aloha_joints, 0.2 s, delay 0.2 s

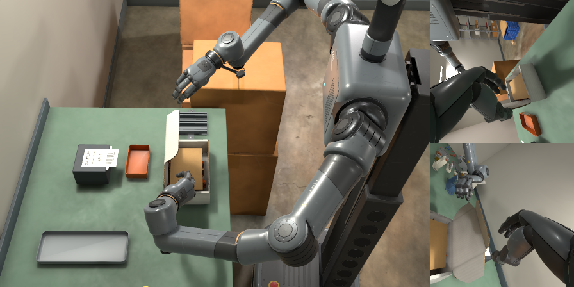R joints 39 76 -65 120 -13 -9 62, 553 -83 280, 55 25 -80, 35 80 49, 45, tips 17 16 124, 26 77 125, 6 78 125, -13 40 67. L joints 38 68 -62 77 -34 69 7, 536 209 178, 48 -60 -64, 78 63 0, 45, tips 17 -16 124, 26 -77 125, 6 -78 125, -15 -78 121. Torso joints 811. Base. Camera 346 978 1332, 6 -64 -77, -99 -13 3
[0.655, 1.195, -1.082, 1.345, -0.594, 1.198, 0.128, 0.46, 0.017, -0.016, 0.124, 0.026, -0.077, 0.125, 0.006, -0.078, 0.125, -0.015, -0.078, 0.121, 0.675, 1.318, -1.134, 2.103, -0.235, -0.153, 1.085, 0.47, 0.017, 0.016, 0.124, 0.026, 0.077, 0.125, 0.006, 0.078, 0.125, -0.013, 0.040, 0.067, 0.811, 0.000, 0.000, 0.000]

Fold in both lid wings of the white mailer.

[0.656, 1.195, -1.082, 1.345, -0.595, 1.198, 0.128, 0.47, 0.016, -0.016, 0.124, 0.027, -0.077, 0.125, 0.006, -0.078, 0.125, -0.016, -0.078, 0.121, 0.796, 1.340, -1.225, 1.908, -0.250, 0.206, 0.932, 0.47, 0.017, 0.016, 0.124, 0.026, 0.077, 0.125, 0.006, 0.078, 0.125, -0.013, 0.040, 0.066, 0.811, 0.000, 0.000, 0.000]
